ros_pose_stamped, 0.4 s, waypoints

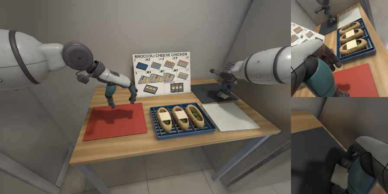R 803 -666 878, 1 -1 -100, 38 -92 1, 36, tips 22 19 141, 23 98 143, 9 54 93. L 639 35 1029, -1 1 -100, -29 96 1, 67, tips 22 -14 153, 30 -101 155, 6 -102 155. Base. Camera 232 -12 1368, 78 -11 -61, -14 -99 0
right_pose: {position: {x: 0.8031, y: -0.6658, z: 0.8783}, orientation: {x: 0.981, y: 0.195, z: 0.001, w: 0.007}}
right_gripper: {position: 0.0361}
right_thumb: {thumb_x: 0.0220, thumb_y: 0.0193, thumb_z: 0.1413}
right_index: {index_x: 0.0226, index_y: 0.0976, index_z: 0.1433}
right_middle: {middle_x: 0.0086, middle_y: 0.0540, middle_z: 0.0928}
left_pose: {position: {x: 0.6389, y: 0.0353, z: 1.0292}, orientation: {x: 0.147, y: -0.989, z: -0.005, w: 0.002}}
left_gripper: {position: 0.0670}
left_thumb: {thumb_x: 0.0216, thumb_y: -0.0141, thumb_z: 0.1532}
left_index: {index_x: 0.0296, index_y: -0.1013, index_z: 0.1546}
left_middle: {middle_x: 0.0060, middle_y: -0.1018, middle_z: 0.1546}
base: {forward: 0.0000, left: 0.0000, turn_left: 0.000}

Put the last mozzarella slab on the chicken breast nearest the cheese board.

right_pose: {position: {x: 0.8024, y: -0.6670, z: 0.8733}, orientation: {x: 0.981, y: 0.194, z: 0.002, w: 0.007}}
right_gripper: {position: 0.0331}
right_thumb: {thumb_x: 0.0237, thumb_y: 0.0225, thumb_z: 0.1357}
right_index: {index_x: 0.0241, index_y: 0.0940, index_z: 0.1378}
right_middle: {middle_x: 0.0086, middle_y: 0.0541, middle_z: 0.0924}
left_pose: {position: {x: 0.6391, y: 0.0350, z: 1.0292}, orientation: {x: 0.147, y: -0.989, z: -0.005, w: 0.002}}
left_gripper: {position: 0.0676}
left_thumb: {thumb_x: 0.0216, thumb_y: -0.0144, thumb_z: 0.1532}
left_index: {index_x: 0.0296, index_y: -0.1015, index_z: 0.1546}
left_middle: {middle_x: 0.0060, middle_y: -0.1024, middle_z: 0.1547}
